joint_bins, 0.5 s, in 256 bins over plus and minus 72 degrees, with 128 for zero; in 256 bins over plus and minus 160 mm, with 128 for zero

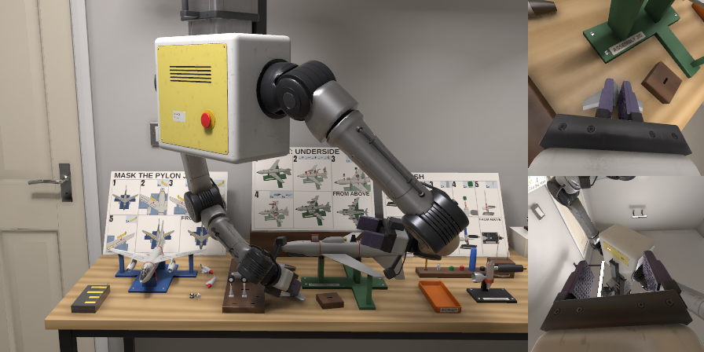R joints 20 46 -54 85 -36 105 -119, 290 -225 222, -68 70 21, -73 -67 -14, 78. L joints 17 9 -107 91 -39 -93 -68, 210 -51 33, 82 -4 -58, 2 -100 9, 12. Torso joints 691. Base. Camera -791 -967 643, 68 70 -21, 72 -69 0

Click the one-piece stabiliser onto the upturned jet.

128 128 128 128 128 128 128 179 128 128 128 128 128 128 128 74 128 128 128 128
